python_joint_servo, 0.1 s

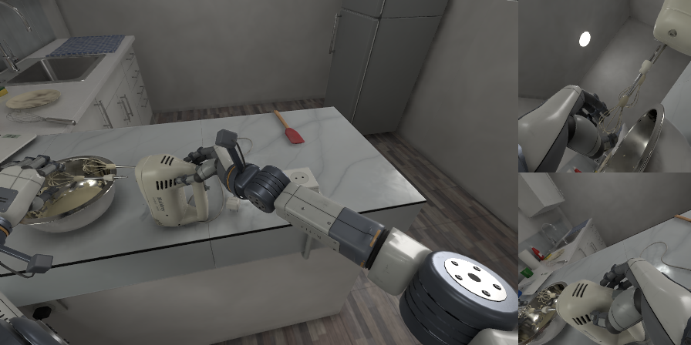R joints 74 -17 -88 60 -123 17 -89, 414 370 163, -32 85 -41, 93 37 3, 43, tips 15 19 124, 21 77 125, 4 76 125, -12 74 122, -28 72 109. L joints -3 17 86 103 82 -61 -78, 270 612 150, 67 55 -50, -60 1 -80, 29, tips 16 -25 124, 21 -72 126, 3 -67 125, -13 -62 122, -27 -64 109. Torso joints 608. Camera 116 39 509, 68 35 -65, 46 -89 0
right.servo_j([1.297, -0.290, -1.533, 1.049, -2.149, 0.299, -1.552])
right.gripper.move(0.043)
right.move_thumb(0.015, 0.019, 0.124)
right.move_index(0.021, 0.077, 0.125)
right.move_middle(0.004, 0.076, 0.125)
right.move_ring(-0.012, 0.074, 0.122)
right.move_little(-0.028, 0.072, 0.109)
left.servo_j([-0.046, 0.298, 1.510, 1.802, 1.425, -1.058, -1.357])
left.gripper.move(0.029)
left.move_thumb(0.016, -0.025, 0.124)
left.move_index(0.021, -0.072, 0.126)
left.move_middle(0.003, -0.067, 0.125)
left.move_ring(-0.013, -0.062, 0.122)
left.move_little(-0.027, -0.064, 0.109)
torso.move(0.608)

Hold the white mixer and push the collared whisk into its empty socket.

right.servo_j([1.297, -0.292, -1.534, 1.048, -2.146, 0.300, -1.552])
right.gripper.move(0.028)
right.move_thumb(0.018, 0.051, 0.114)
right.move_index(0.020, 0.058, 0.121)
right.move_middle(0.005, 0.066, 0.123)
right.move_ring(-0.012, 0.069, 0.121)
right.move_little(-0.027, 0.072, 0.109)
left.servo_j([-0.045, 0.288, 1.499, 1.817, 1.422, -1.058, -1.360])
left.gripper.move(0.014)
left.move_thumb(0.018, -0.055, 0.114)
left.move_index(0.020, -0.049, 0.119)
left.move_middle(0.005, -0.059, 0.122)
left.move_little(-0.028, -0.065, 0.109)
